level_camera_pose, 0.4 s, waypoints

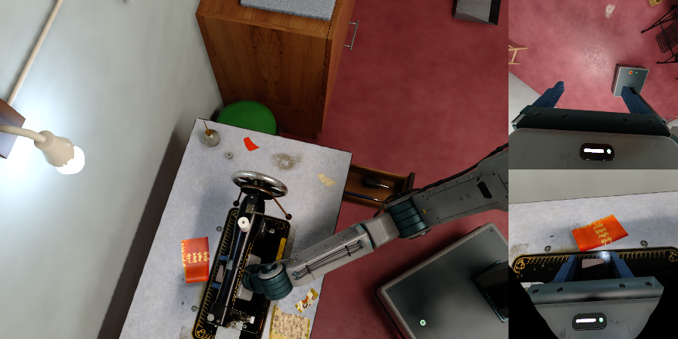R -200 1267 167, -73 66 20, 25 -1 97, 64. L 549 732 -652, 0 100 0, -49 0 87, 110. Camera 1395, -8 94 34, 100 9 0
R450817292427566520525499597064 L637683087500600500451500587110

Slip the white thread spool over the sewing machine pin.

R449819292
